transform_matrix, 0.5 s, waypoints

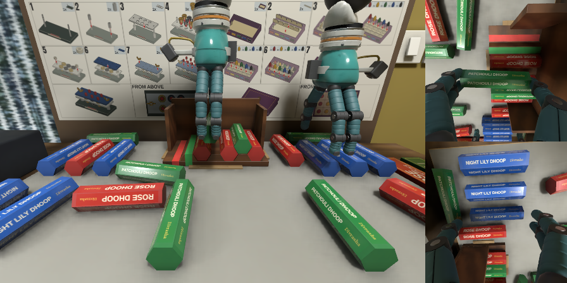R 549 -213 77, 1 -1 -100, -100 1 -1, 120, tips 0 -69 146, 12 68 147, -12 68 147. L 545 2 105, 0 0 -100, 100 -6 0, 110, tips 0 63 146, 12 -64 147, -12 -63 147. Base. Head 0 21. Camera 194 0 192, 94 0 -35, 0 -100 0
right matrix: -0.006 -1.000 0.007 0.549 -1.000 0.006 -0.006 -0.213 0.006 -0.007 -1.000 0.077; gripper: 0.120; thumb: 0.000 -0.069 0.146; index: 0.012 0.068 0.147; middle: -0.012 0.068 0.147
left matrix: 0.065 0.998 -0.002 0.545 0.998 -0.065 -0.003 0.002 -0.003 -0.002 -1.000 0.105; gripper: 0.110; thumb: 0.000 0.063 0.146; index: 0.012 -0.064 0.147; middle: -0.012 -0.063 0.147
base: 0.000 0.000 0.000
head: 0.001 0.361

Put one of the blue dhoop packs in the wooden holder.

right matrix: -0.006 -1.000 0.010 0.549 -1.000 0.006 -0.007 -0.213 0.007 -0.010 -1.000 0.074
left matrix: 0.015 1.000 0.006 0.560 1.000 -0.015 -0.001 -0.005 -0.001 0.006 -1.000 0.092; gripper: 0.096; thumb: 0.000 0.054 0.148; index: 0.012 -0.056 0.149; middle: -0.012 -0.056 0.149
head: 0.000 0.358
